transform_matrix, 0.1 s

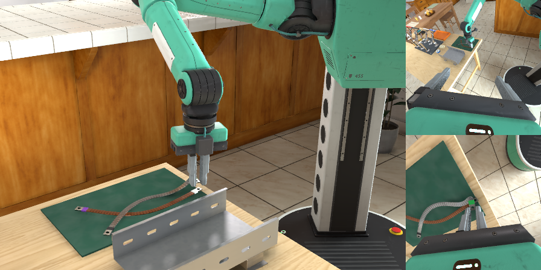R 488 -519 38, 0 -3 -100, -33 94 -3, 12. L 596 -4 401, -20 -78 -59, -82 46 -34, 110. Camera 1401 -509 526, -92 0 -39, 0 100 0
right matrix: -0.944 -0.330 0.003 0.488 -0.330 0.943 -0.030 -0.519 0.008 -0.030 -1.000 0.038; gripper: 0.012
left matrix: -0.538 -0.820 -0.195 0.596 -0.420 0.462 -0.782 -0.004 0.731 -0.339 -0.593 0.401; gripper: 0.110

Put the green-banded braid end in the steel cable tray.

right matrix: -0.925 -0.379 0.003 0.522 -0.379 0.925 -0.012 -0.512 0.002 -0.012 -1.000 0.037; gripper: 0.010
left matrix: -0.539 -0.819 -0.195 0.596 -0.419 0.461 -0.782 -0.004 0.731 -0.340 -0.592 0.401
